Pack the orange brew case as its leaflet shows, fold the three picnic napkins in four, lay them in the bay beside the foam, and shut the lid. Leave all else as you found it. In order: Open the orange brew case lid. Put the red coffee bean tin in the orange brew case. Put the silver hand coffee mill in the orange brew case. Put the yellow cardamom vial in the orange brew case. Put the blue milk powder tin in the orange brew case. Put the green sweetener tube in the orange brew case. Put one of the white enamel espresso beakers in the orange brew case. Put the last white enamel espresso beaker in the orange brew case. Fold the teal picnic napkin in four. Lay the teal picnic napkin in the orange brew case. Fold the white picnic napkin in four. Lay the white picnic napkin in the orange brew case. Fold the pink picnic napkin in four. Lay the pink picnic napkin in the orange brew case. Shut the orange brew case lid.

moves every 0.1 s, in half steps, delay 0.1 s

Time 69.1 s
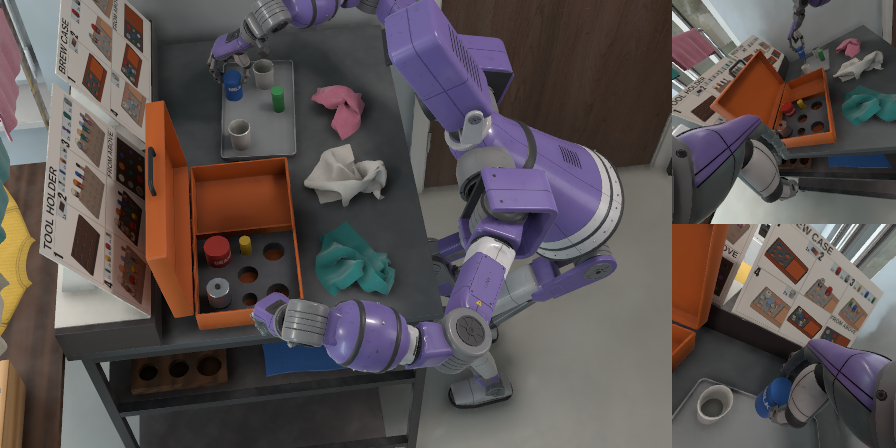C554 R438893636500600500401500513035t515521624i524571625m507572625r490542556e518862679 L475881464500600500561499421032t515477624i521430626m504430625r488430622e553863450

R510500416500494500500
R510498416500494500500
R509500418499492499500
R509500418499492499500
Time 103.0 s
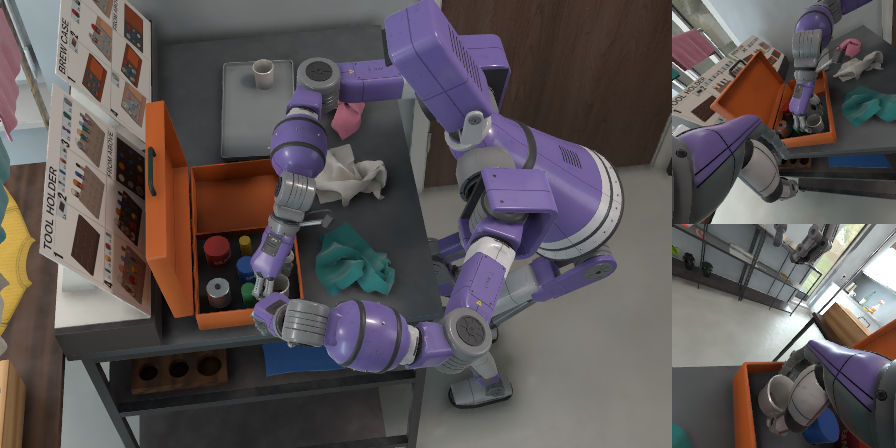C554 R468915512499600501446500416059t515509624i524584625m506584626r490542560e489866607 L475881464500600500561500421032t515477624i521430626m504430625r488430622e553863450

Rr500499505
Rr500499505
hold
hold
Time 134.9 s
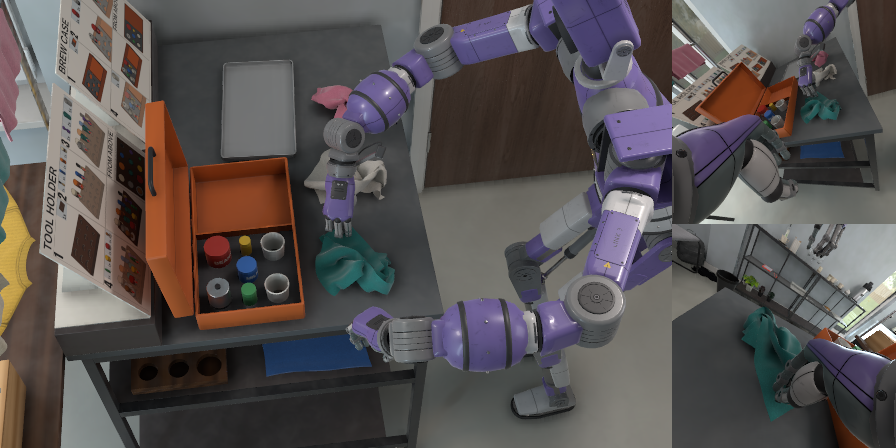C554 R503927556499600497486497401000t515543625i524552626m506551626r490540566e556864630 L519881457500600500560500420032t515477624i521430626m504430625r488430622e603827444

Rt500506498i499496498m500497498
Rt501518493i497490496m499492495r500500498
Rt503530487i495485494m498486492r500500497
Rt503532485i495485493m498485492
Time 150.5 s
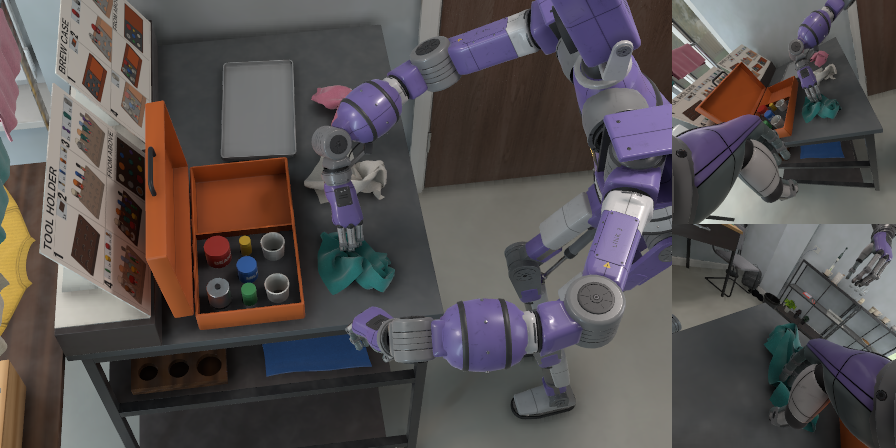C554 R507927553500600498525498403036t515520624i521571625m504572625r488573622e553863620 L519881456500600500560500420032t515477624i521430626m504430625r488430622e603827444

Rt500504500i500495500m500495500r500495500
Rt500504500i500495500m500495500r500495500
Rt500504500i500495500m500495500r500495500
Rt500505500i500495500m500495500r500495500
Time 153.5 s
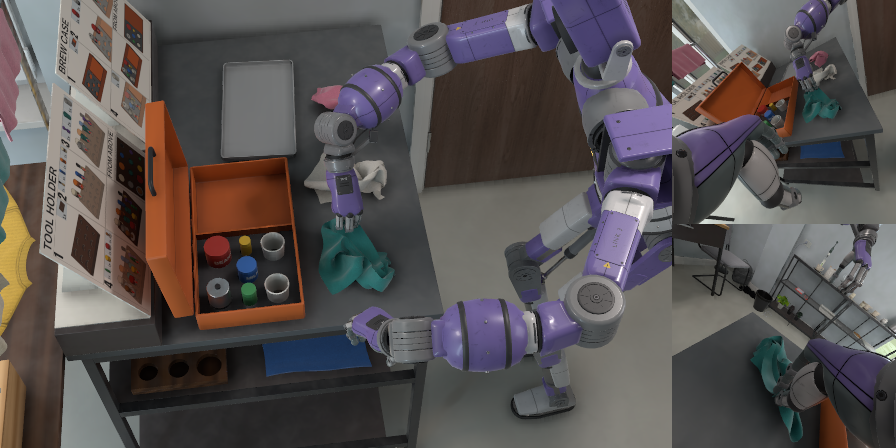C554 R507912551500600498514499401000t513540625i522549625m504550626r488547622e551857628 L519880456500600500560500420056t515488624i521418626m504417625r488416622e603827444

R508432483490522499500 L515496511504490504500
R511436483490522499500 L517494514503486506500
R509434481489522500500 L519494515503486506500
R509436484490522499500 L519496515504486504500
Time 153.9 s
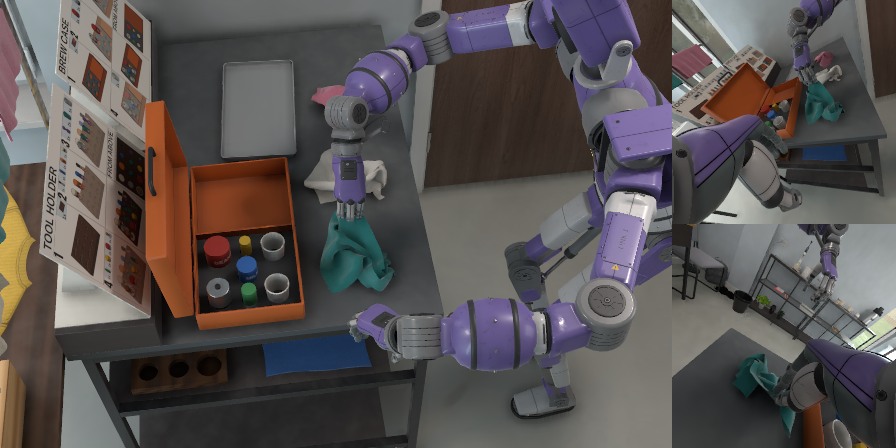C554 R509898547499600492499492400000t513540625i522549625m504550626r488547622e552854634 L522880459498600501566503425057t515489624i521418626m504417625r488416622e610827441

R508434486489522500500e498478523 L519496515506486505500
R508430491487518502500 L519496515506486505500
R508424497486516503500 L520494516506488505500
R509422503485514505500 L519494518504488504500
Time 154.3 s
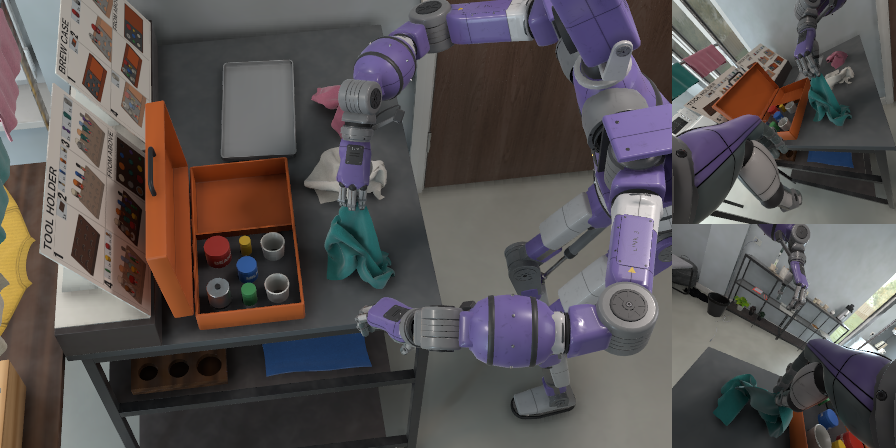C554 R511884544497599483485483403000t513540625i522549625m504550626r488547622e552850639 L525879462494600505573508432057t515489624i521418626m504417625r488416622e618826439

R507424504485514505500 L518494516504486504500
R507426504485514505500 L517496514504486504500
R506424503483514506500 L517496514506488505500
R509424503483514506500 L518494516504488507500
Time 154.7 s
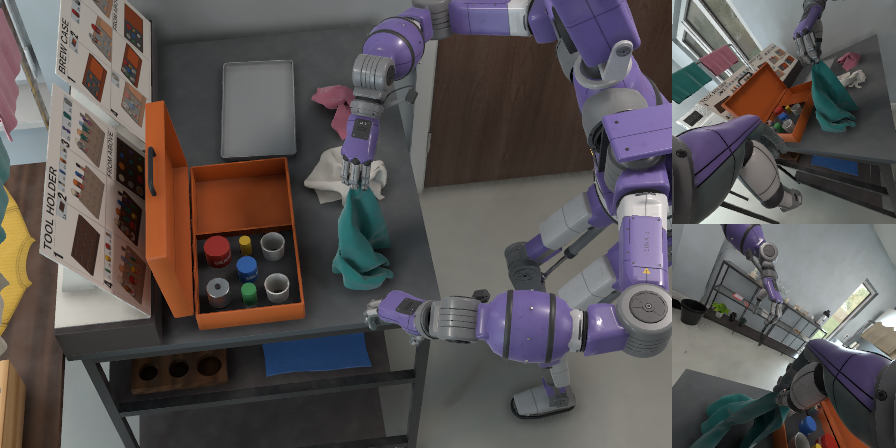C554 R512867544491596473475472407000t513540625i522549625m504550626r488547622e553847645 L529877466490599507579512440057t515489624i521418626m504417625r488416622e625825438

R509424503485516505500e502476521 L518494516503486506500
R507422504485516505500 L519494515504486504500
R507424501485514505500 L519494515504488504500
R507422501485514505500 L518496516506488505500
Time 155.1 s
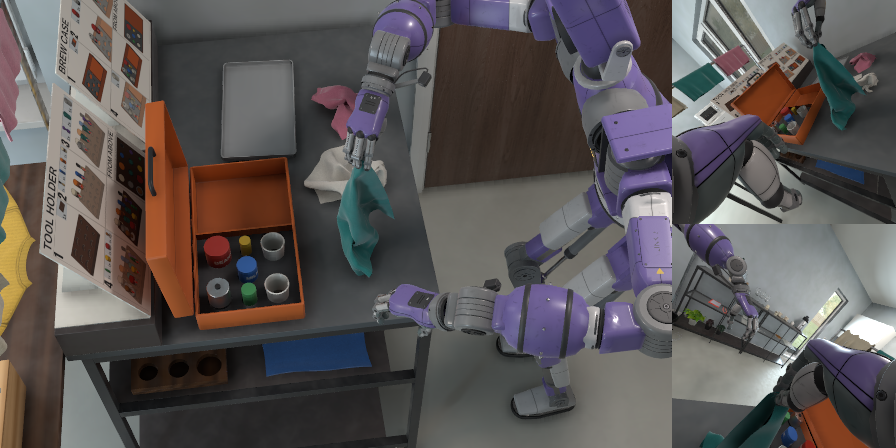C554 R514851545483592464467460414000t513540625i522549625m504550626r488547622e553842648 L533876469485599508584517448057t515489624i521418626m504417625r488416622e632825438

R509424503486514506500 L518496516504488504500
R509424503485514508500 L512496511503492503500
R507426501483514506500 L504498504
R506424503485516505500
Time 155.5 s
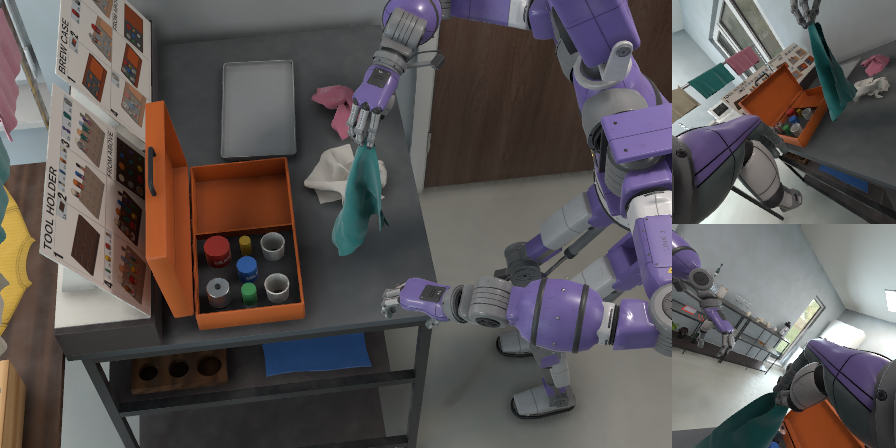C554 R515835545475586456461450423000t513540625i522549625m504550626r488547622e553839649 L535875472482598509587521455057t515489624i521418626m504417625r488416622e636824438

R507428501485514505500
R506454500490508505500
hold
hold
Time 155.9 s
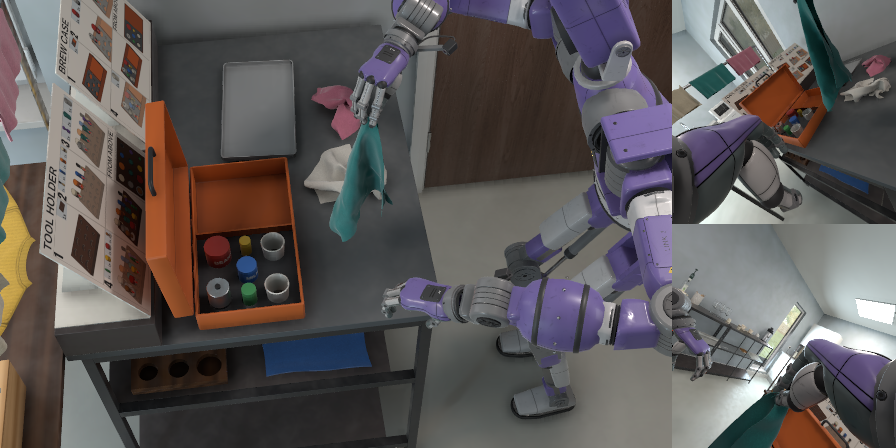C554 R516823545469582451456442431000t513540625i522549625m504550626r488547622e552836649 L535875472482598510587521455057t515489624i521418626m504417625r488416622e636824438

hold
hold
hold
hold
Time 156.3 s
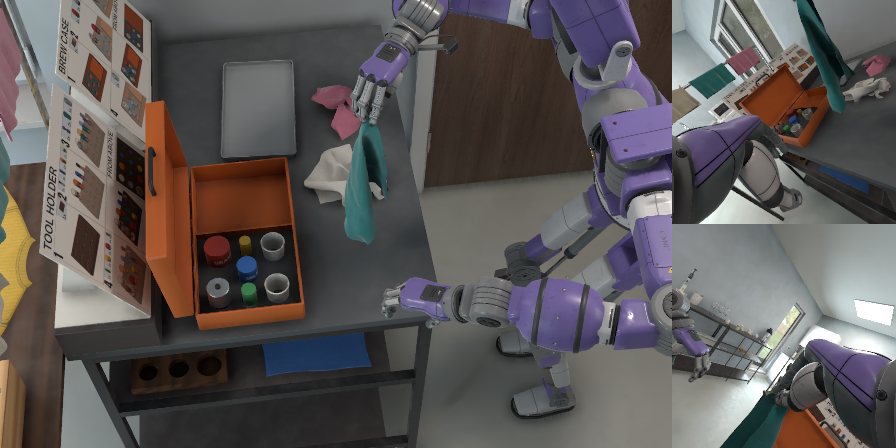C554 R516823545469582451456442431000t513540625i522549625m504550626r488547622e552836649 L535875472482598510587521454057t515489624i521418626m504417625r488416622e636824438

hold
hold
hold
hold
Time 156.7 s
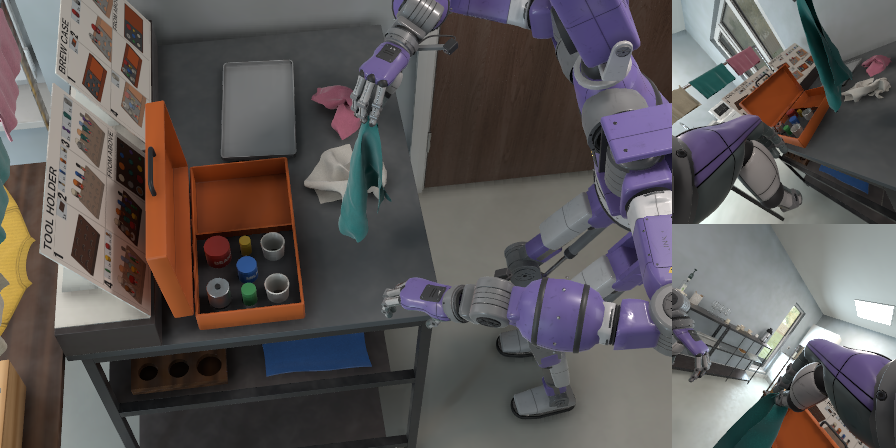C554 R516823545469582451456442431000t513540625i522549625m504550626r488547622e552836649 L535875472482598510587521454057t515489624i521418626m504417625r488416622e636824438

hold
hold
hold
hold
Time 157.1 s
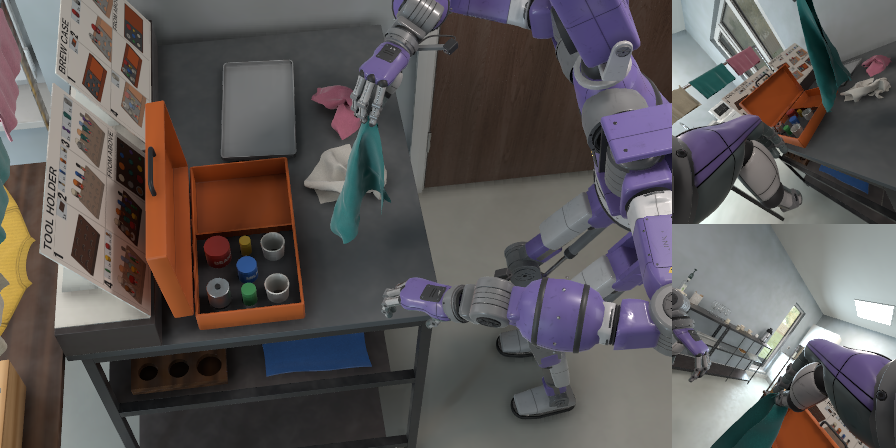C554 R516823545469582451456442431000t513540625i522549625m504550626r488547622e552836649 L535875472482598510587521454057t515489624i521418626m504417625r488416622e636824438

hold
hold
hold
hold
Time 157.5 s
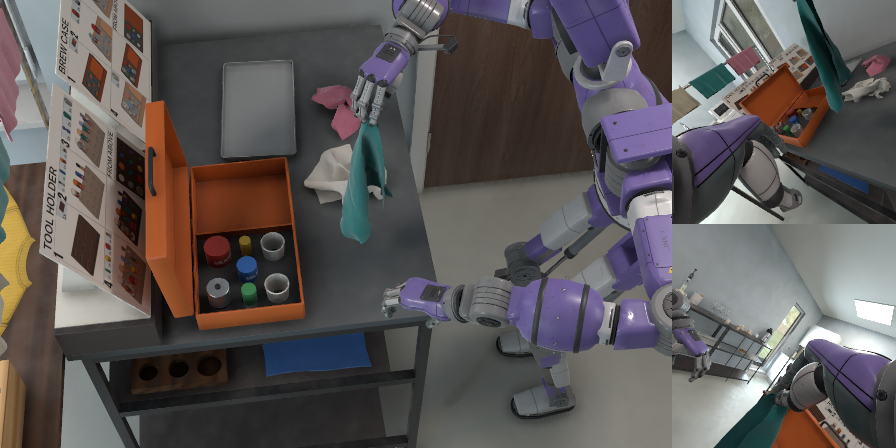C554 R516823545469582451456442431000t513540625i522549625m504550626r488547622e552836649 L535875472482598510587521454057t515489624i521418626m504417625r488416622e636824438

hold
hold
hold
hold
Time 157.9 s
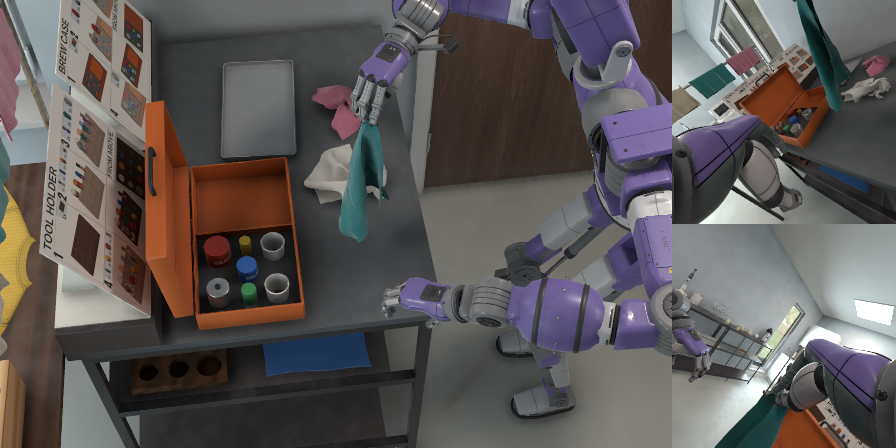C554 R516823545469582451456442431000t513540625i522549625m504550626r488547622e552836649 L535875472482598510587521454057t515489624i521418626m504417625r488416622e636824438

hold
hold
hold
hold
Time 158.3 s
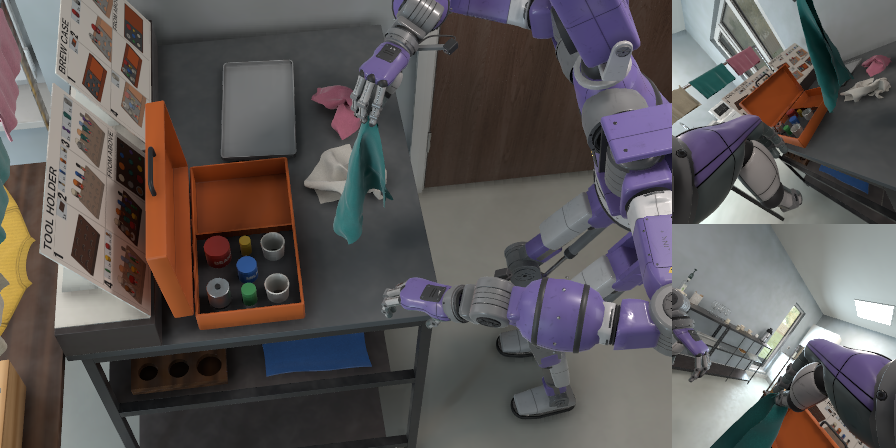C554 R516823545469582451456442431000t513540625i522549625m504550626r488547622e552836649 L535875472482598510587521454057t515489624i521418626m504417625r488416622e636824438

hold
hold
hold
hold
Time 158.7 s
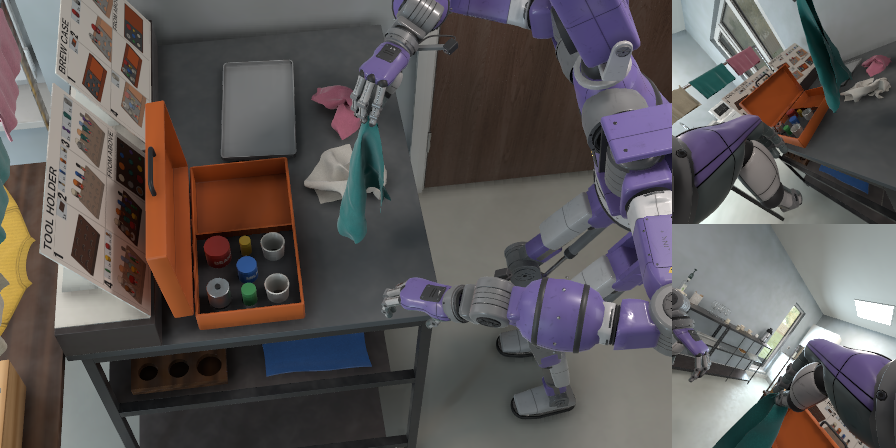C554 R516823545469582451456442431000t513540625i522549625m504550626r488547622e552836649 L535875472482598510587521454057t515489624i521418626m504417625r488416622e636824438

hold
hold
hold
hold
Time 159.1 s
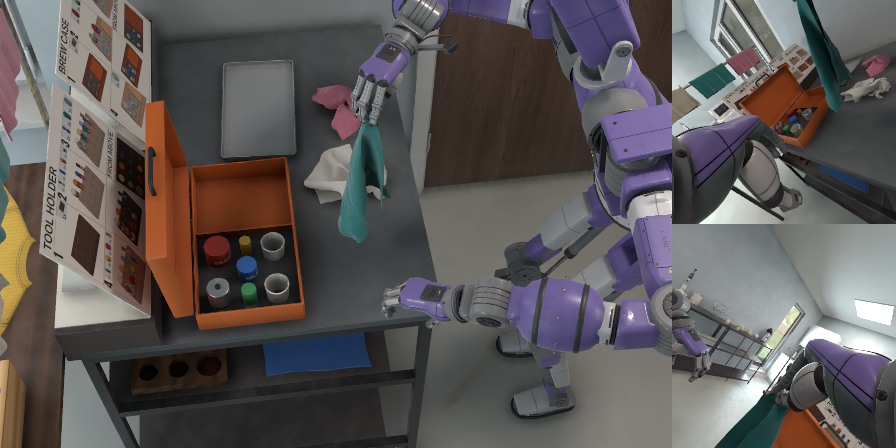C554 R516823545469582451456442431000t513540625i522549625m504550626r488547622e552836649 L535875472482598510587521454057t515489624i521418626m504417625r488416622e636824438

hold
hold
hold
hold
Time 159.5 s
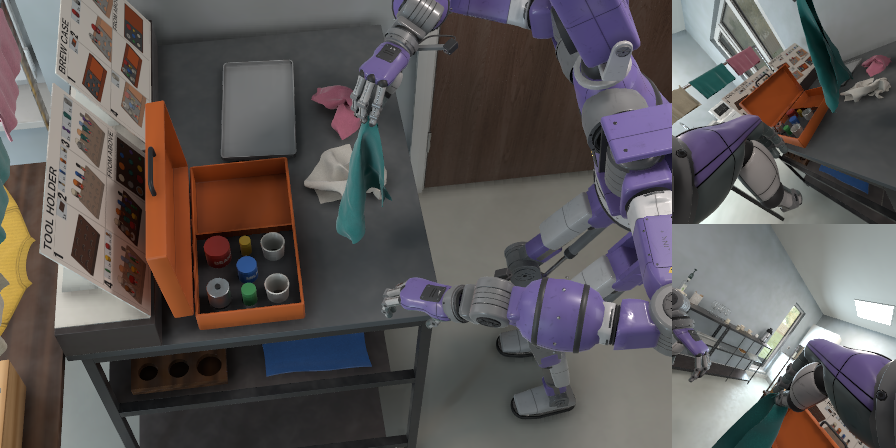C554 R516823545469582451456442431000t513540625i522549625m504550626r488547622e552836649 L535875472482598510587521454057t515489624i521418626m504417625r488416622e636824438

hold
hold
hold
hold
hold
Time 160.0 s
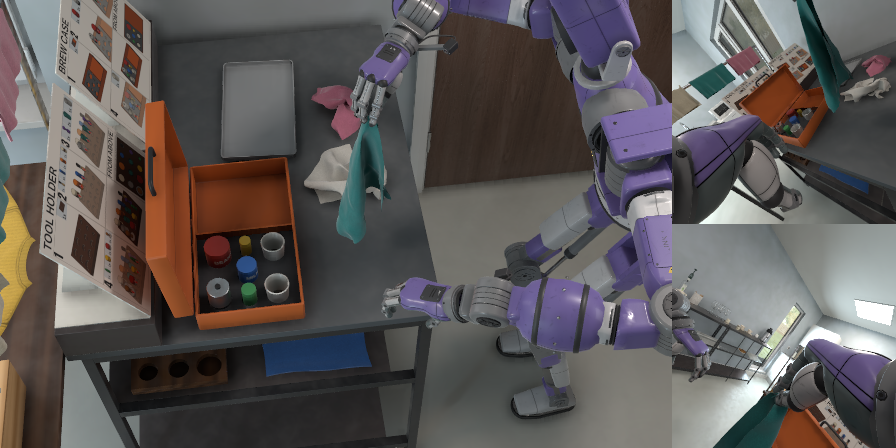C554 R516823545469582451456442431000t513540625i522549625m504550626r488547622e552836649 L535875472482598510587521454057t515489624i521418626m504417625r488416622e636824438

hold
hold
hold
hold
hold
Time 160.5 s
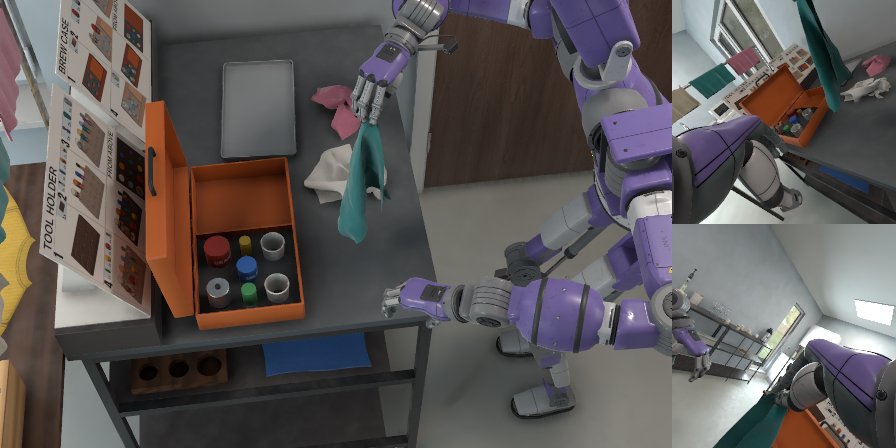C554 R516823545469582451456442431000t513540625i522549625m504550626r488547622e552836649 L535875472482598510587521454057t515489624i521418626m504417625r488416622e636824438

hold
hold
L502500510511492500500t500496500i500503500m500504500r500504500e506498500
L502498518524486501500t500490500i500509500m500510500r500509500e510496501
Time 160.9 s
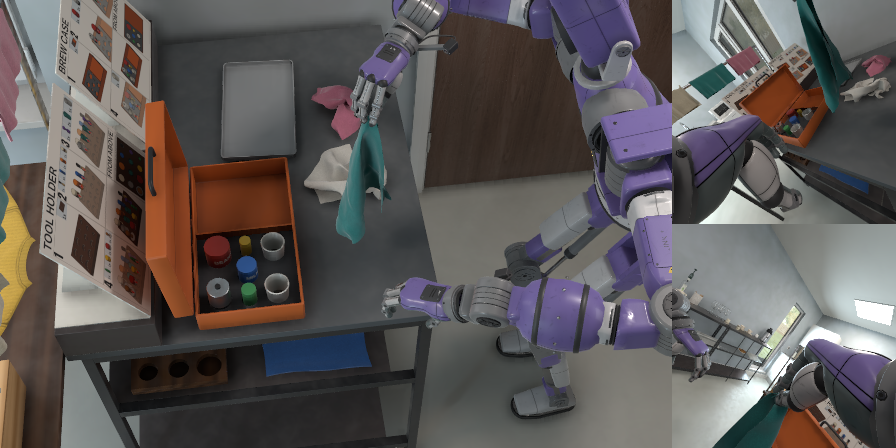C554 R516823545469582451456442431000t513540625i522549625m504550626r488547622e552836649 L535875472482598512587522457056t515489624i521418626m504418625r488417622e636824438

L502498524530482500500t500488500i500512500m500512500r500512500e513496501
L504500525528482499500t500499500i500501500m500501500r500506500e511498500
L504500528528484499500t500493499i499504499m500502499r500506500e511498500
L504500525530484500500t500498500i500503500m500504500e508498500
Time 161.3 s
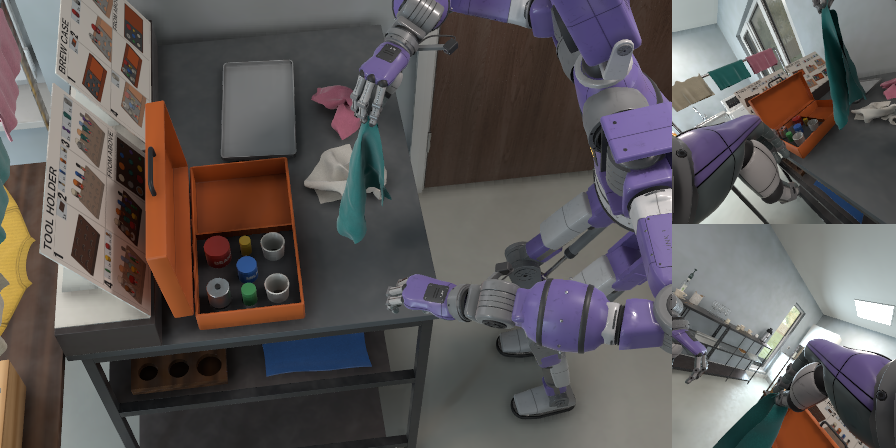C554 R516823545469582451456442431000t513540625i522549625m504550626r488547622e553836649 L536875478479593529592529473041t515481624i521425626m504425625r488427622e638824438

Re499498501 L504498525530482500500m500505500e503472500
L504500525530482500500t500501500i500501500m500501500e499472501
L502496532533480500500t500493499i500505499m500501500
L503492541538478500500t500499500i500501500
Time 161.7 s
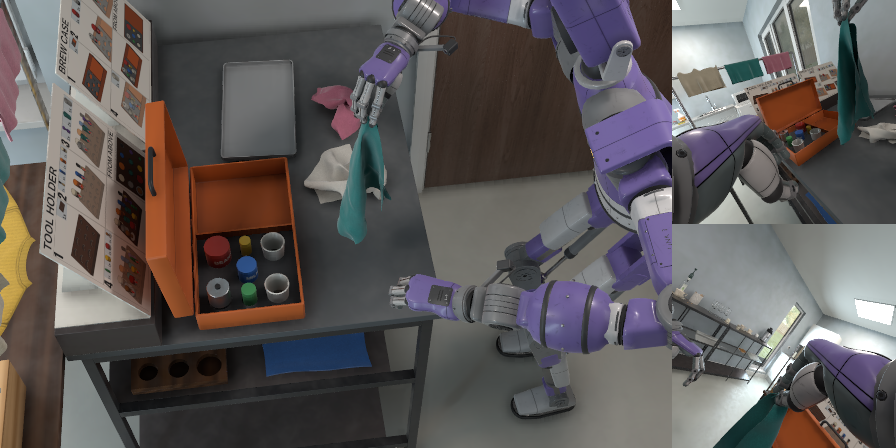C554 R516823545469582451456442431000t513540625i522549625m504550626r488547622e552836649 L536875482475588541594533487033t515477624i521430625m504429625r488430622e639821438

L504496542541478500500t500496500i500503500
L505500532534482502500t500502501i500498500
Re499500499 L504500528530484500500i500499500e494492500
R500500500 L504502528528482499500t500501500e486488500
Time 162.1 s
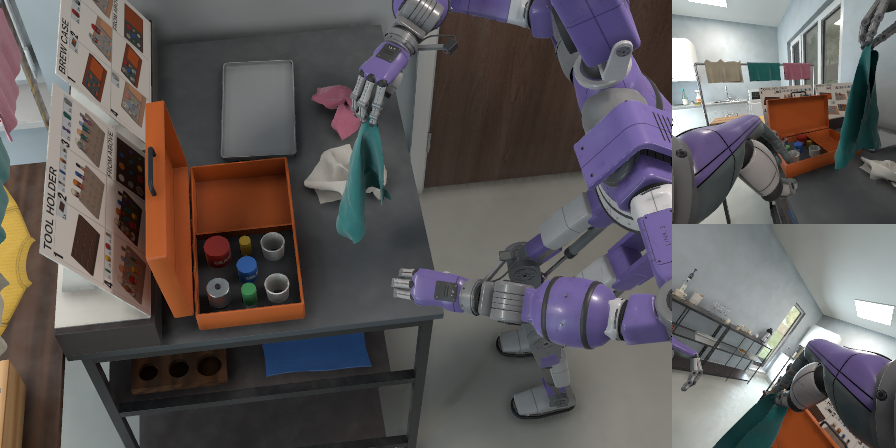C554 R516823545469582451456442431000t513540625i522549625m504550626r488547622e552836649 L537874490468574558594534509030t515476625i521431625m504430625r488430622e639819438

L504504528528482499500e487490499
L504502528530482500500
L504500528528484502500
L505502527528484499500
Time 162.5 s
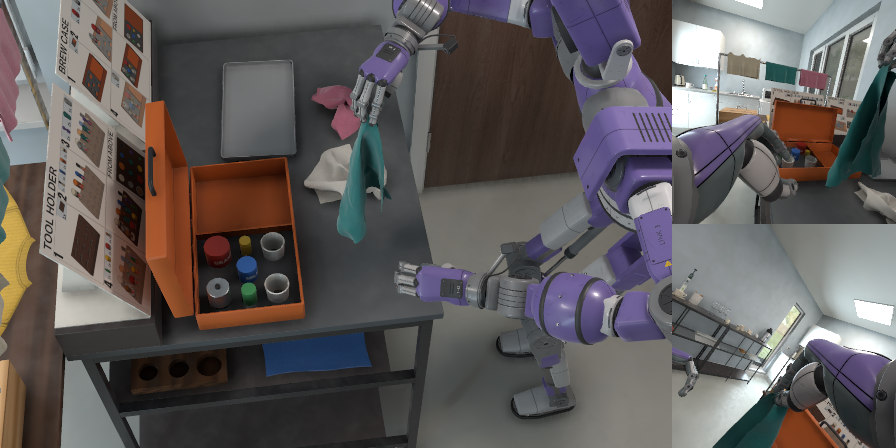C554 R516823545469582451456442431000t513540625i522549625m504550626r488547622e552836649 L537873496459561568591530528030t515475624i521431625m504430625r488430622e637819438

L505504527528484499500
L504502528530482500500
L505502530530482500500
L505502530528484499500
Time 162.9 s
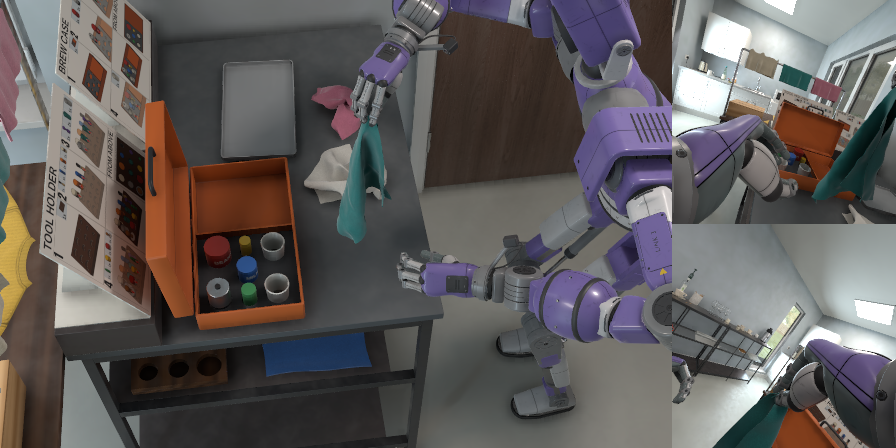C554 R516823545469582451456442431000t513540625i522549625m504550626r488547622e552836649 L538873502450546573587522545030t515475624i521431626m504430625r488430622e636826438

L505502530528484499500
L504502528530482500500
L505500530528482502500
L505500530527484501500
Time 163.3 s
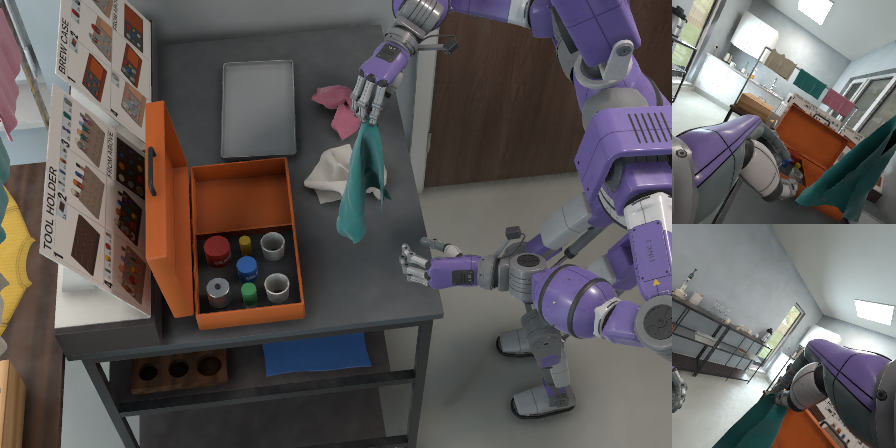C554 R516823545469582451456442431000t513540625i522549625m504550626r488547622e552836649 L538873508441531575580511559030t515475624i521431625m504430625r488430622e636836439

L504500531528484499500
L500502533527484501500e489564515
L484506540518490501500
L468508549
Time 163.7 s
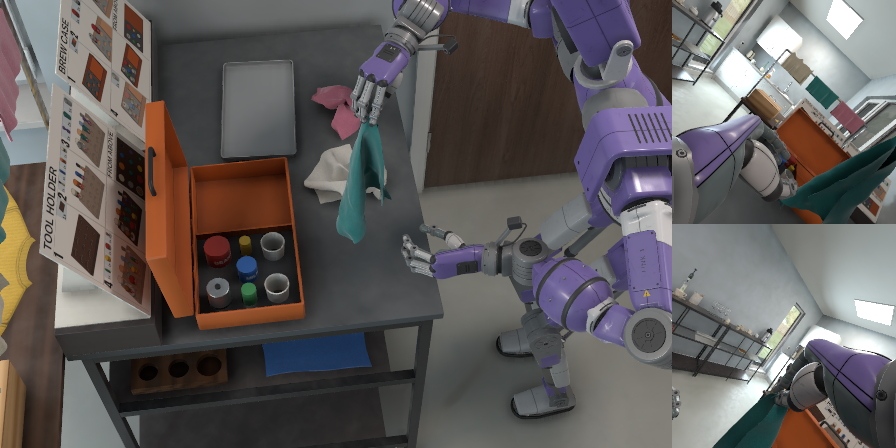C554 R516823545469582451456442431000t513540625i522549625m504550626r488547622e552836649 L537873515434518573574500567030t515475624i521431625m504430625r488430622e633850442

L461510554
L462510552
L476504535
hold
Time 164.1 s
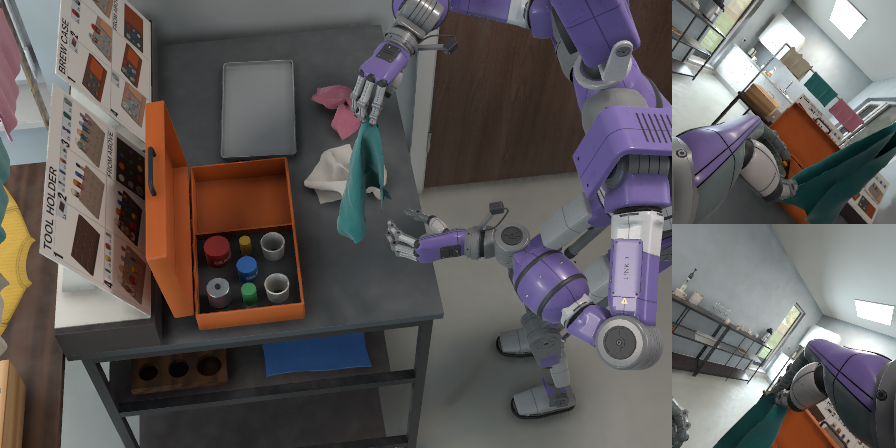C554 R516823545469582451456442431000t513540625i522549625m504550626r488547622e552836649 L530875525434517573574500567030t515475624i521431625m504430625r488430622e626864449

L499500501
hold
hold
hold
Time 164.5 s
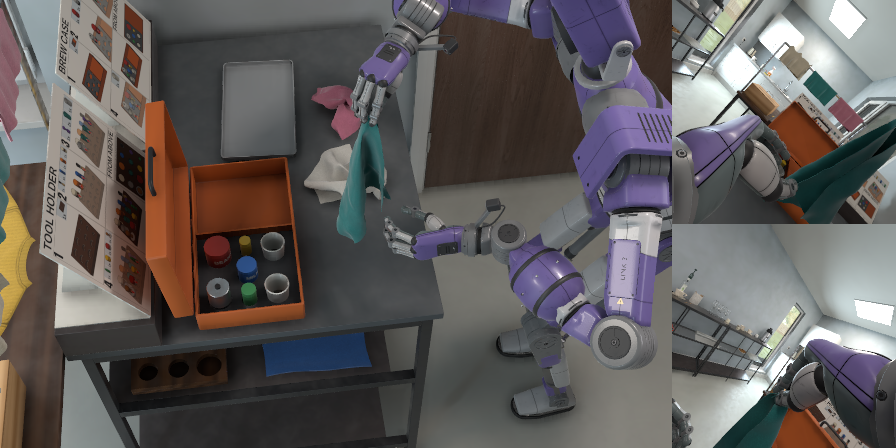C554 R516823545469582451456442431000t513540625i522549625m504550626r488547622e552836649 L530875525434517573574500567030t515475624i521431625m504430625r488430622e626864450

hold
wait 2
L477506525
L455512548
L450514557
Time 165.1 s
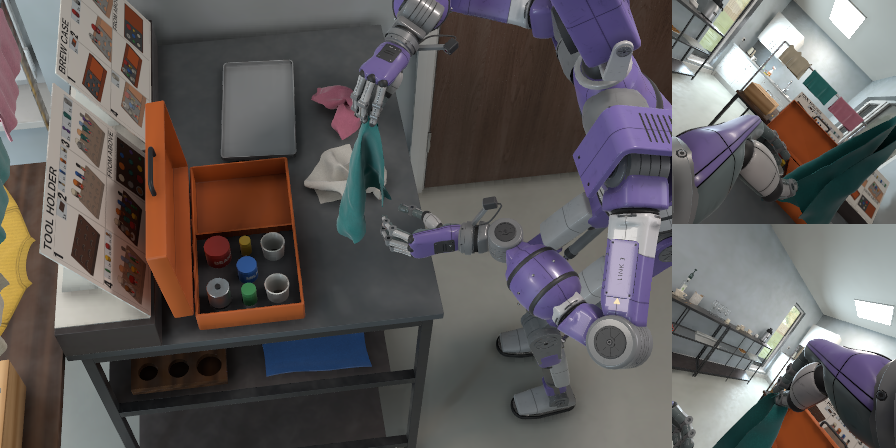C554 R516823545469582451456442431000t513540625i522549625m504550626r488547622e552836649 L526876530434517573574500567030t515475624i521431625m504430625r488430622e621869454

L460510545
L475506529
L485504516
L492502509
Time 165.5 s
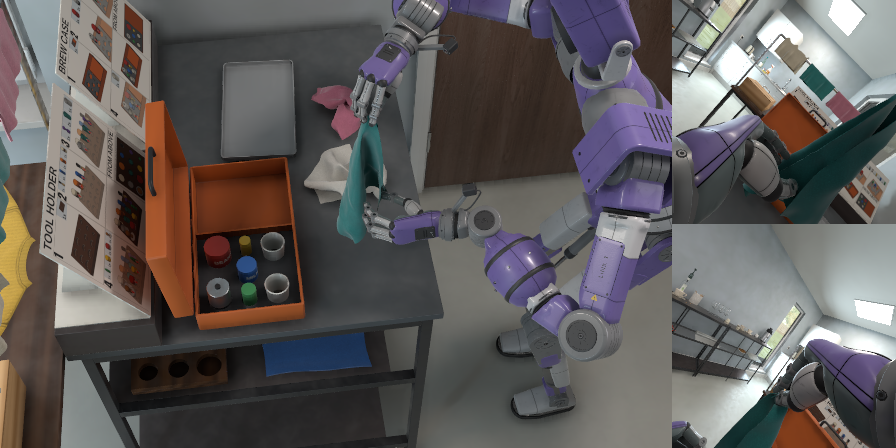C554 R516823545469582451456442431000t513540625i522549625m504550626r488547622e552836649 L519877537434517573574500567030t515475624i521431625m504430625r488430622e614875460

hold
hold
hold
hold
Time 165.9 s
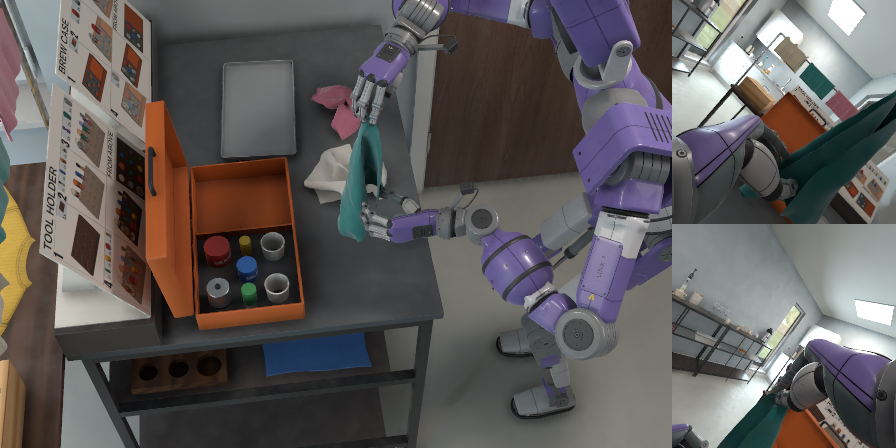C554 R516823545469582451456442431000t513540625i522549625m504550626r488547622e552836649 L519877537434517573574500567030t515475624i521431625m504430625r488430622e614875461

hold
hold
hold
hold
hold
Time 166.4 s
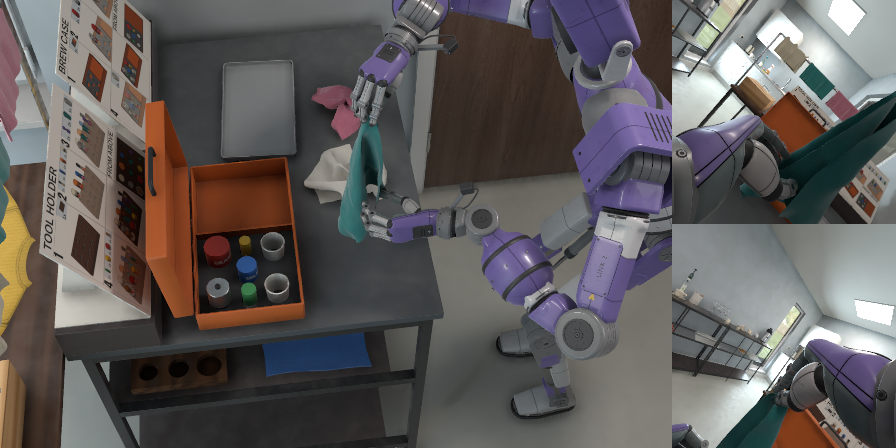C554 R516823545469582451456442431000t513540625i522549625m504550626r488547622e552836649 L519877537434517573574500567030t515475624i521431626m504430625r488430622e614875461

hold
Lt500499500i500502500m500502500r500502500
Lt500496500i500505500m500505500r500505500
Li500505500r500505500
Lt500496500i500506500m500505500r500505500
Lt500496500i500506500m500505500r500505500
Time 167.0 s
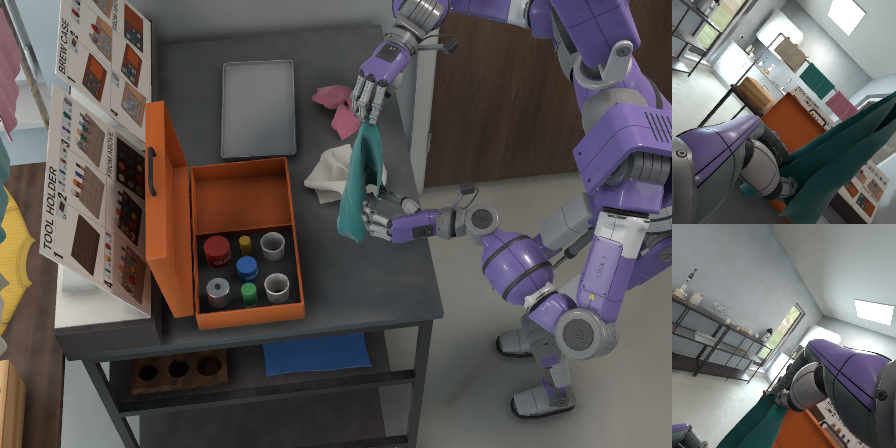C554 R516823545469582451456442431000t513540625i522549625m504550626r488547622e552836649 L519877537434517573574500567022t515472624i521435626m504435625r488435622e614875461

Lt500496500i500506500m500505500r500505500
Lt500496500i500506500m500505500r500505500
Lt500496500i500506500m500505500r500505500
Lt500496500i500506500m500505500r500505500
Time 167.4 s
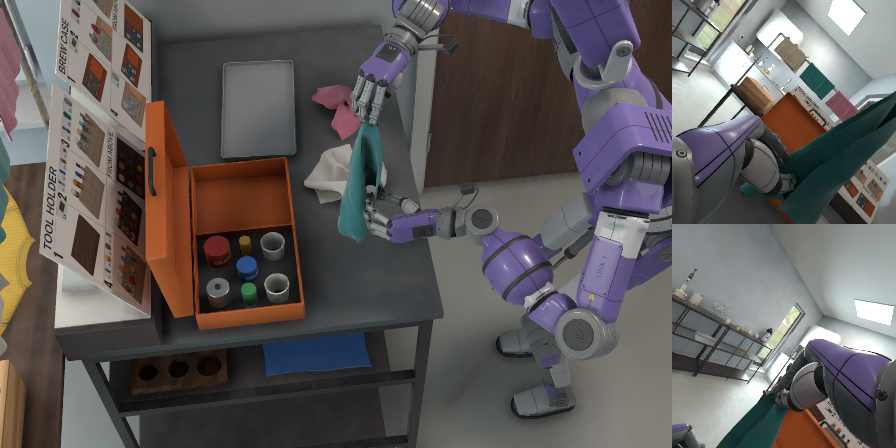C554 R516823545469582451456442431000t513540625i522549625m504550626r488547622e552836649 L519877537434517573574500567011t515468624i521442626m504441625r488441622e614875461

Lt500496500i500506500m500505500r500505500
Lt499496500i500506499m500505500r500506500
Lt499496500i500507498m500505500r500506500
Lt500496500m500506500r500506500
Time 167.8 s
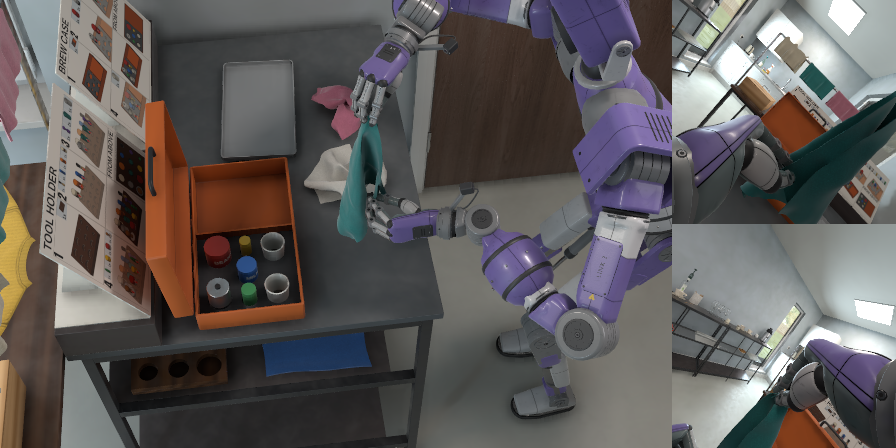C554 R516823545469582451456442431000t513540625i522549625m504550626r488547622e552836649 L519877537434517573574500567000t515463624i521449626m504447626r488447622e614875461

Lt500495500m500506500r500505500
Lt500494500
Lt500492499
Lt501493498i499502499m500503498
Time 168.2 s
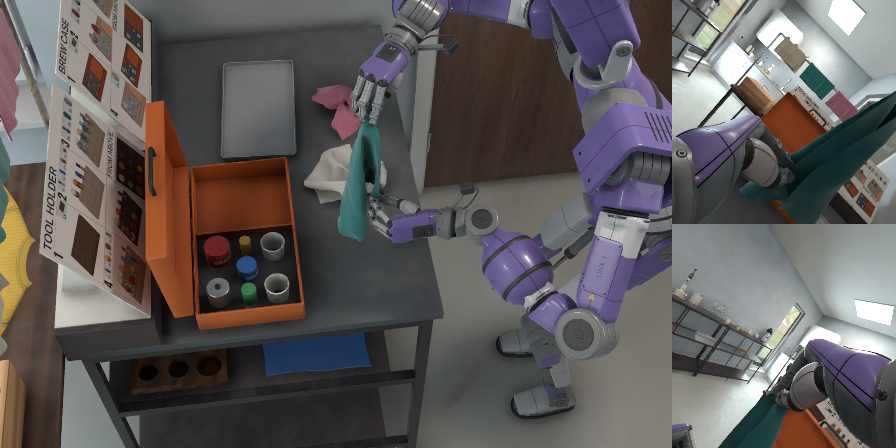C554 R516823545469582451456442431000t513540625i522549625m504550626r488547622e552836649 L519877537434517573574500567000t514462626i522450625m504452626r488453622e614875461

Lt502482494i498509497m501506497
Lt503473488i498515494m501509495
Lt504468485i498518492m502510495
Lt504468485i497518492
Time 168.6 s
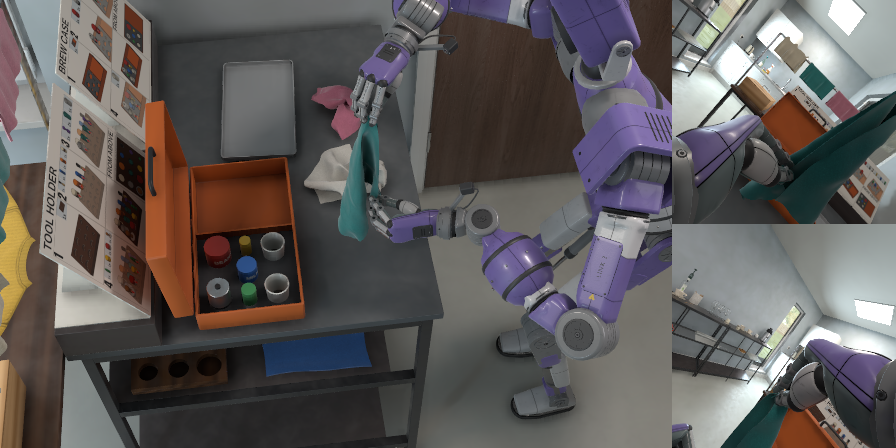C554 R516823545469582451456442431000t513540625i522549625m504550626r488547622e552836649 L519877537434517573574500567000t515459625i524451625m503454625r488453622e614875461

Li495514493
Li497516493
Lt504472486
hold
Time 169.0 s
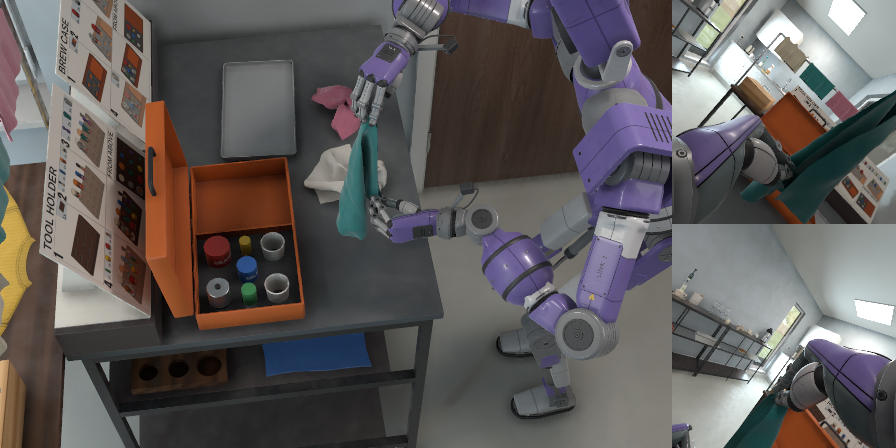C554 R516823545469582451456442431000t513540625i522549625m504550626r488547622e552836649 L519877537434517573574500567000t514457624i522452625m507453626r488453622e614875461

hold
hold
hold
hold
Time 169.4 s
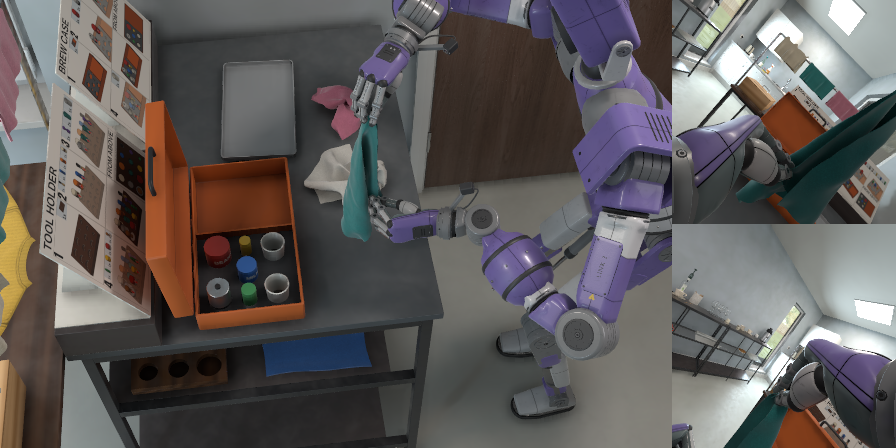C554 R516823545469582451456442431000t513540625i522549625m504550626r488547622e552836649 L519877537434517573574500567000t514457624i522452625m507452626r488453622e614875461

hold
hold
hold
hold
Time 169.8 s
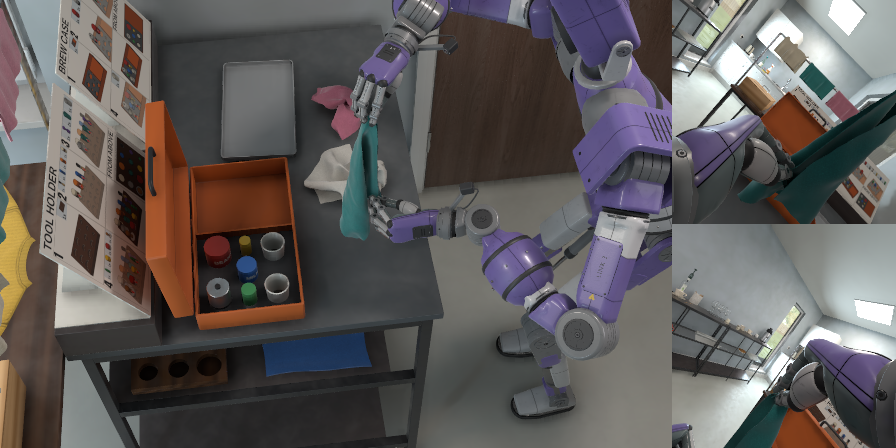C554 R516823545469582451456442431000t513540625i522549625m504550626r488547622e552836649 L519877537434517573574500567000t514457624i522452625m507452626r488453622e614875461

hold
hold
hold
hold
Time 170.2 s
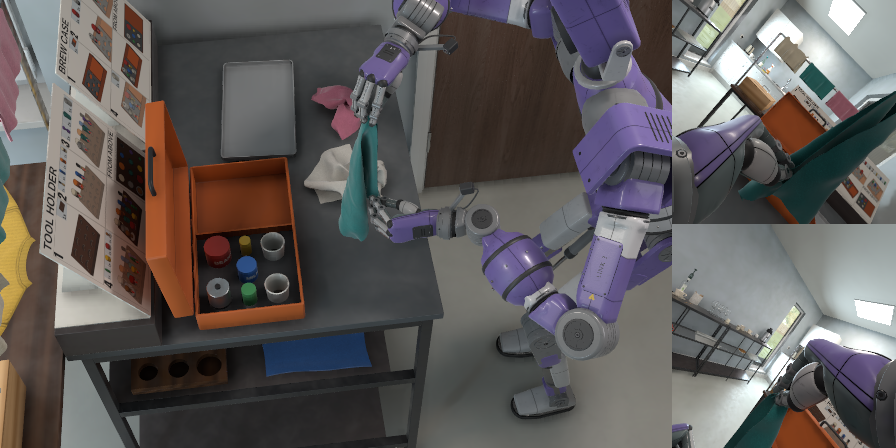C554 R516823545469582451456442431000t513540625i522549625m504550626r488547622e552836649 L519877537434517573574500567000t514457624i522452625m507452626r488453622e614875461

hold
hold
hold
hold
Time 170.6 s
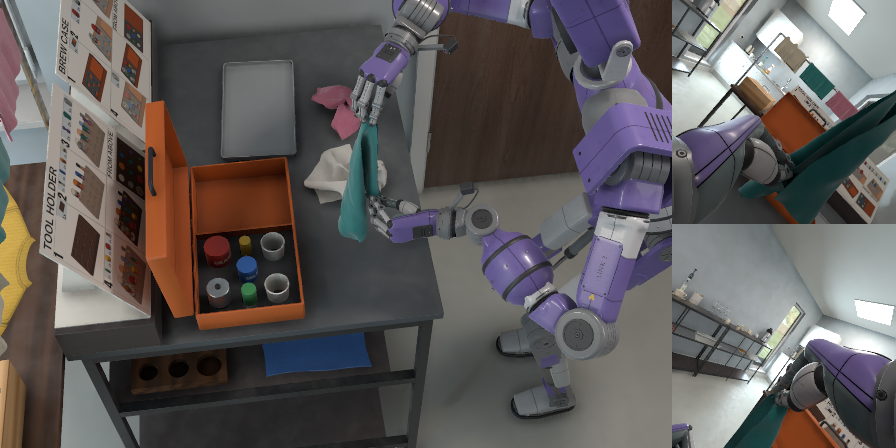C554 R516823545469582451456442431000t513540625i522549625m504550626r488547622e552836649 L519877537434517573574500567000t514457624i522452625m507452626r488453622e614875461

hold
hold
hold
hold
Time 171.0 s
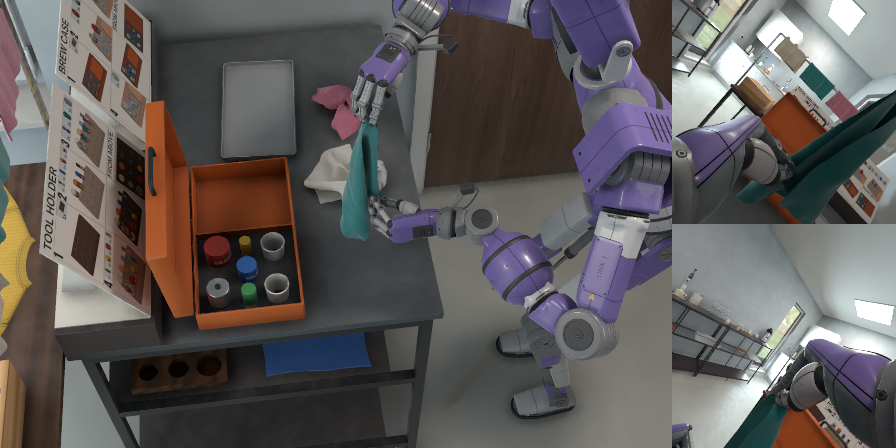C554 R516823545469582451456442431000t513540625i522549625m504550626r488547622e552836649 L519877537434517573574500567000t514457624i522452625m507452626r488453622e614875461

hold
hold
hold
hold
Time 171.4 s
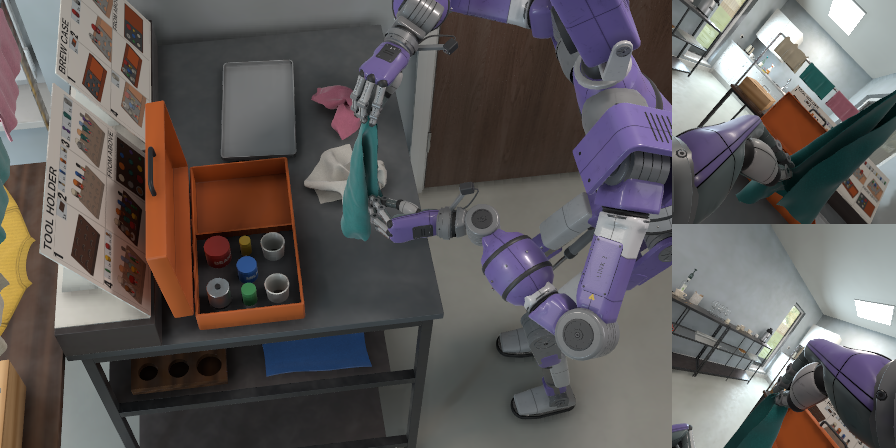C554 R516823545469582451456442431000t513540625i522549625m504550626r488547622e552836649 L519877537434517573574500567000t514457624i522452625m507452626r488453622e614875461

hold
hold
hold
hold
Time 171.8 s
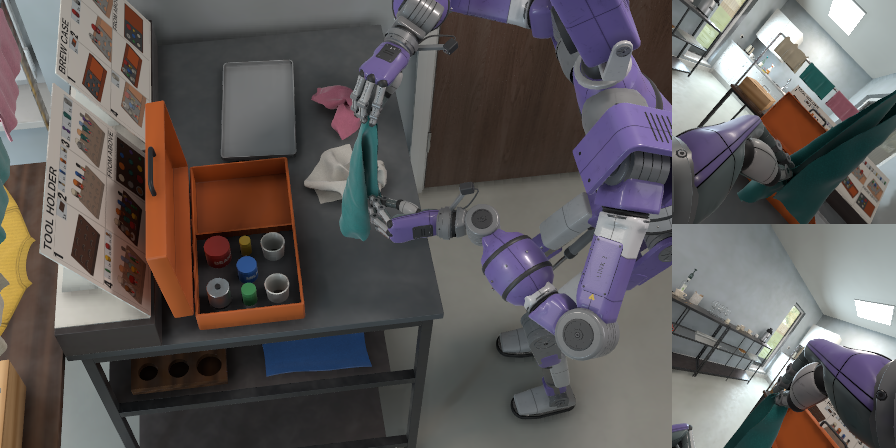C554 R516823545469582451456442431000t513540625i522549625m504550626r488547622e552836649 L519877537434517573574500567000t514457624i522452625m507452626r488453622e614875461

hold
hold
hold
hold
